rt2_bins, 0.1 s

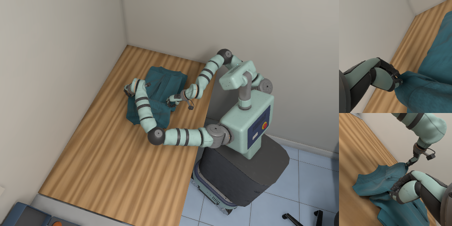R 457 225 930, 12 7 -99, 83 53 14, 0, tips 13 37 102, 16 49 105, 3 49 104. L 686 348 929, 0 0 -100, -100 -5 0, 1, tips 15 -34 103, 19 -46 105, 4 -48 104. Base. Camera -54 848 2061, 36 -43 -83, -71 -70 5

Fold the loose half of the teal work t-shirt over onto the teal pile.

0 131 123 129 128 128 126 255 128 128 128 128 128 128 128 128 128 130 122 129 128 128 128 255 128 128 128 128 128 128 128 128 128 128 128 128
